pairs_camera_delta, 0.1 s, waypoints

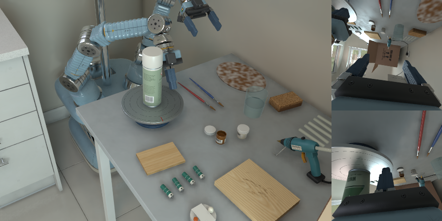R 26 -88 1225, 21 97 10, 92 -23 33, 0. L 150 -300 1249, 42 84 -34, 88 -29 38, 94. Camera 1559, 3 -77 -64

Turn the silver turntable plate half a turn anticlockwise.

R: position x=+0 y=-1 z=+0 rotation rx=+0.9 ry=-0.3 rz=-0.1 grip=+1 | L: position x=-1 y=+1 z=+0
